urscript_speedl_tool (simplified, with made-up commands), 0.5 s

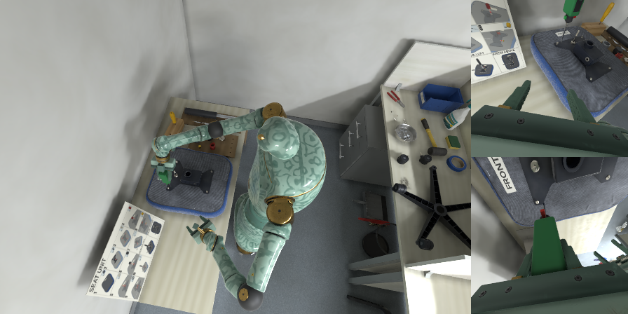R -317 1256 534, -6 90 -43, 99 -1 -15, 42. L -151 1331 319, -51 64 57, 75 1 66, 72. Base. Camera 1517, 4 88 47, 100 -4 0

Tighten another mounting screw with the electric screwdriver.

right: speedl(in_tool([-0.002, -0.028, 0.001, 0.01, 0.00, 0.01]), a=5)
right: rq_move(178)
left: speedl(in_tool([0.000, 0.000, 0.000, 0.00, 0.00, 0.00]), a=5)
left: rq_move(88)
set_base([0.000, 0.000, 0.000])
